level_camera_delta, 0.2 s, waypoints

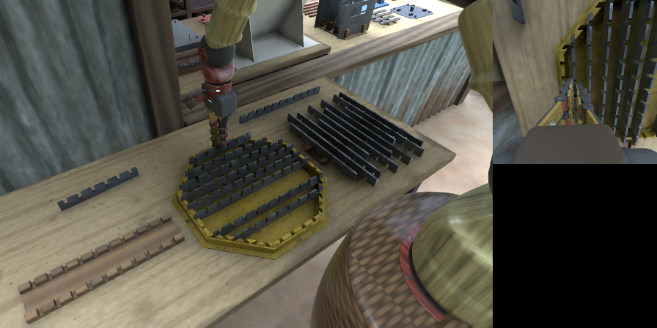R -53 603 713, 1 100 2, 58 1 -82, 6. Base. Camera 662, 2 69 72, 100 -3 0

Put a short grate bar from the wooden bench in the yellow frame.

R501508501499499501494 B500500500
